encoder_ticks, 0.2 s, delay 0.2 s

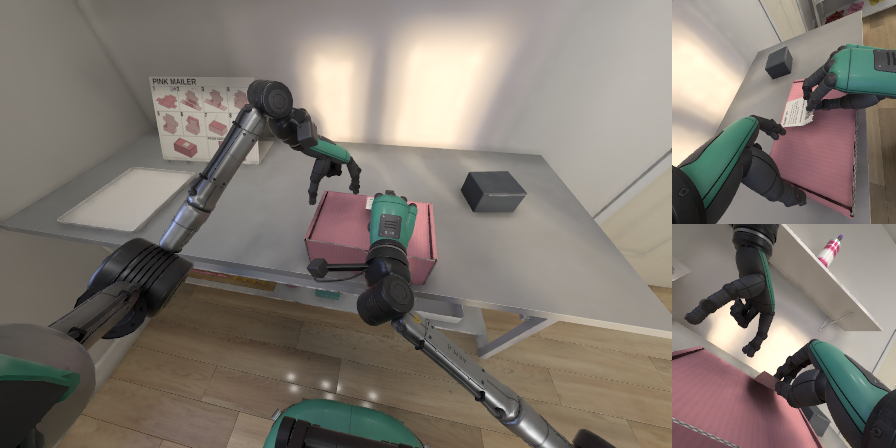R joints 25 19 -55 123 -53 -71 64, 508 -12 934, 78 -3 -62, 62 -4 78, 0, tips 15 41 124, 24 51 126, 6 53 124, -10 43 56, -22 42 51. L joints 57 26 -29 98 60 -95 -9, 537 96 946, -10 1 -99, -62 78 8, 89, tips 15 5 124, 24 -99 126, 6 -99 125, -10 -40 66, -22 -39 60. Torso joints 215. Base. Head 10 38. Camera 153 15 1264, 67 14 -73, 17 -98 -3
2333,2267,1418,3449,1447,1244,2780,0,15,41,124,24,51,126,6,53,124,-10,43,56,-22,42,51,2696,2342,1718,3167,2735,970,1950,89,15,5,124,24,-99,126,6,-99,125,-10,-40,66,-22,-39,60,215,0,0,2048,2163,2480

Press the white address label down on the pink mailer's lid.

2290,2295,1381,3429,1327,1268,2880,0,16,56,118,21,43,122,5,46,121,-10,43,56,-21,41,51,2727,2283,1636,3125,2705,982,1883,89,15,5,124,24,-98,126,6,-99,125,-10,-41,66,-21,-39,60,215,0,0,2048,2163,2480
